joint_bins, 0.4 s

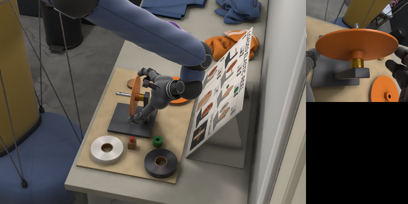R joints 90 7 -134 70 -71 60 25, 654 -39 914, -76 9 -64, -27 86 44, 138, tips 0 -84 176, 15 82 177, -15 71 179. Torso joints 860. Base. Camera 1365 -1050 2097, -39 60 -70, 83 55 1

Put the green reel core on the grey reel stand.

128 128 128 128 128 128 128 255 128 123 129 128 134 129 128 142 128 128 128 128 128
